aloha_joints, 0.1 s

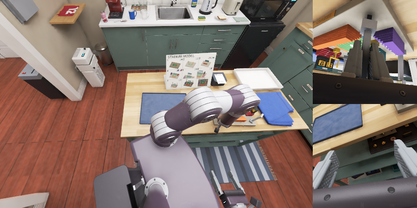R joints 31 54 24 139 -85 -63 152, 249 -87 194, 29 87 -39, 90 -38 -19, 94. L joints -8 43 44 81 39 -29 -11, 537 180 89, 59 24 -77, -37 93 0, 15. Torso joints 840. Base. Head 67 60. Camera -48 44 864, 20 47 -86, 92 -38 0
[-0.140, 0.759, 0.771, 1.410, 0.677, -0.511, -0.196, 0.16, 0.541, 0.944, 0.410, 2.429, -1.483, -1.108, 2.648, 1.00, 0.840, 0.000, 0.000, 0.000, 1.177, 1.045]

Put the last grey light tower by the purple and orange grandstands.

[-0.141, 0.770, 0.783, 1.396, 0.658, -0.525, -0.173, 0.00, 0.541, 0.944, 0.410, 2.429, -1.483, -1.108, 2.648, 1.00, 0.840, 0.000, 0.000, 0.000, 1.175, 1.046]
